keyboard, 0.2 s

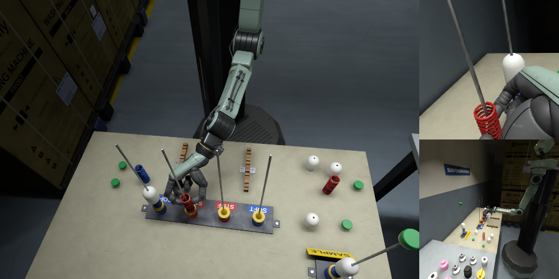R -131 776 285, 4 67 -74, -100 1 -5, 13, tips 23 34 129, 23 77 131, 8 55 76, -13 51 67. Base. Camera 888, -7 83 56, 100 8 0

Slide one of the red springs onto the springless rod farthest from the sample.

> w1 e1 thumb 0 -5 1 index -1 5 2
